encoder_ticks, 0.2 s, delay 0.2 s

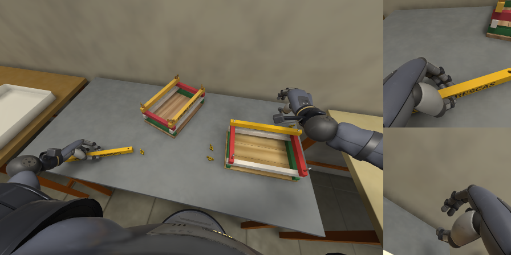R joints 73 66 -94 116 -3 -48 93, 614 -267 198, 57 3 -82, 82 4 58, 30, tips 15 24 124, 24 69 125, 6 69 126, -10 40 66, -21 39 60. L joints -28 23 48 105 73 -68 -7, 330 479 28, 18 -50 -85, -94 -34 0, 13, tips 15 -32 124, 23 -60 125, 6 -60 125, -9 -41 57, -21 -40 53. Torso joints 743. Base. Camera 122 14 625, 58 11 -81, 18 -98 0
2880,2794,983,3364,2011,1506,3106,30,15,24,124,24,69,125,6,69,126,-10,40,66,-21,39,60,1732,2311,2591,3243,2874,1269,1963,13,15,-32,124,23,-60,125,6,-60,125,-9,-41,57,-21,-40,53,743,0,0,2048

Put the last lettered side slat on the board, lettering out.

2881,2794,983,3365,2013,1505,3105,30,15,24,124,24,69,125,6,69,125,-10,40,66,-21,39,60,1718,2372,2671,3351,2904,1177,2097,0,17,-49,118,22,-51,122,6,-52,121,-10,-43,56,-21,-41,51,742,0,0,2048
